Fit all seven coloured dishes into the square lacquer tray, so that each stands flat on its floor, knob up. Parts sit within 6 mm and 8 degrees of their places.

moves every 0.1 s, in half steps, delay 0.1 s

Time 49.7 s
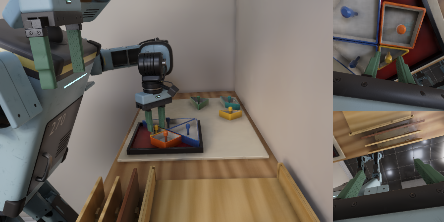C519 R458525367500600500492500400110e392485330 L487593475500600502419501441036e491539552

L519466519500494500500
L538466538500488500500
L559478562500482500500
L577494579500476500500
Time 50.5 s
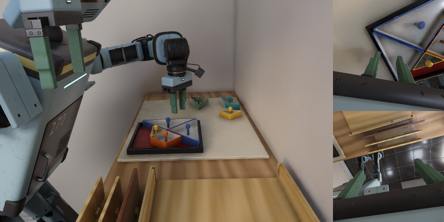C519 R458525367500600500492500400110e392485330 L510585498499600501436500423036e480536569

L587500591501472498500
L587500591501472498500
L588502589501472498500
L590502590501472498500
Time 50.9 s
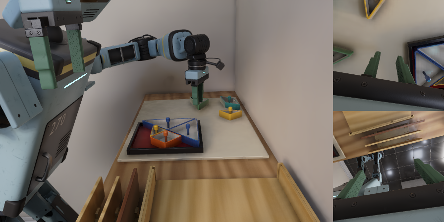C519 R458525367500600500492500400110e392485330 L532585520499600501456500410036e477538573

L589500587500472500500e514492484
L587500587502472501500
L584498582503474499500
L576502575501476498500
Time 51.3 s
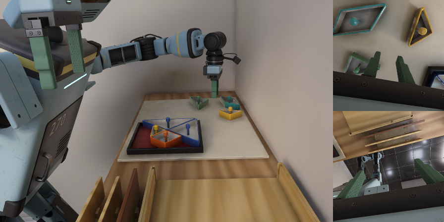C519 R458525367500600500492500400110e392485330 L549585537498600500474500403036e480537569

L563508562501480498500
L550514547503486499500
L531516526503492499500
L514516509
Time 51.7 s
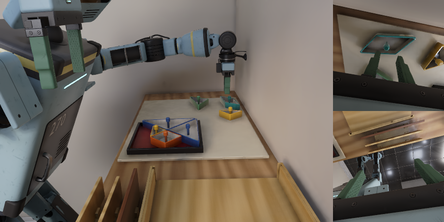C519 R458525367500600500492500400110e392485330 L563587551498600500489500401036e487537559

L506510500
L503504499501500498500
hold
hold
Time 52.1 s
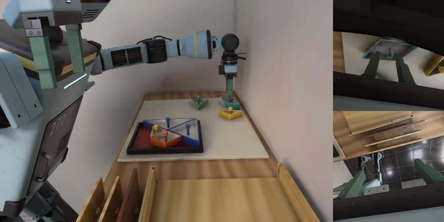C519 R458525367500600500492500400110e392485330 L565589552499600501490501400036e488538557

hold
hold
L502514494
L501526492
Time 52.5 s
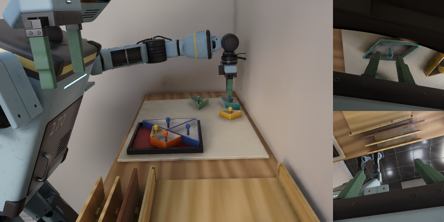C519 R458525367500600500492500400110e392485330 L565589552499600501490501400036e488538557

L500526494
L501518498
L500510500
hold
